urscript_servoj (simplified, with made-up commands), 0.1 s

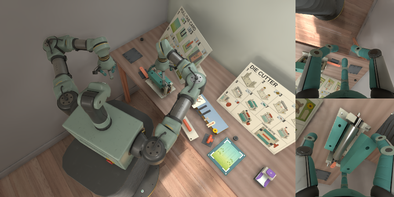R joints 94 8 -95 74 -118 107 54, 546 2 126, -3 -1 -100, -92 39 2, 142, tips 0 -82 147, 68 39 145, -76 42 143. L joints 95 59 -76 134 -120 126 150, 348 256 200, 0 0 -100, -45 89 0, 38, tips 0 27 147, 23 -13 147, -24 -14 146. Torso joints 328. Base. Camera -119 -293 1110, 42 25 -87, 50 -87 -1
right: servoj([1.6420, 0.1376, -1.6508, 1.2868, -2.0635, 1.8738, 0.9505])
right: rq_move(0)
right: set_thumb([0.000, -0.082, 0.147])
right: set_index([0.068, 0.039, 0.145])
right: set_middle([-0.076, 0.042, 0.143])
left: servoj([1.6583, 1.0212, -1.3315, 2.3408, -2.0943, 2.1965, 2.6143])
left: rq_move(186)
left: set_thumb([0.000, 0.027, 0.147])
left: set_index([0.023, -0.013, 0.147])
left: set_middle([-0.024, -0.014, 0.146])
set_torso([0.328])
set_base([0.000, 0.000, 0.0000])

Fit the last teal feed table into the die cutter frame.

right: servoj([1.5756, 0.1385, -1.6637, 1.2879, -2.0940, 1.8172, 0.9803])
right: rq_move(16)
right: set_thumb([0.000, -0.081, 0.147])
right: set_index([0.058, 0.038, 0.147])
right: set_middle([-0.068, 0.040, 0.146])
left: set_index([0.024, -0.013, 0.147])
set_base([0.000, 0.000, -0.0002])
